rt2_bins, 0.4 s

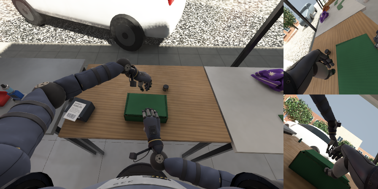R 404 -18 112, 75 13 -64, 64 10 77, 40, tips 15 20 124, 21 75 125, 4 74 125, -12 76 122, -27 78 109. L 581 -18 121, -2 0 -100, -31 95 1, 8, tips 15 -36 125, 21 -58 125, 4 -59 125, -12 -59 122, -27 -61 109. Base. Head 0 54. Camera 123 -1 706, 58 0 -81, 0 -100 0

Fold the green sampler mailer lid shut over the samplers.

0 129 128 127 128 113 132 148 128 128 128 128 128 128 128 128 128 128 128 128 128 128 128 140 120 120 127 127 125 234 128 128 128 128 128 128 128 128 128 128 128 128 128 128 128 128 128 128 128 128
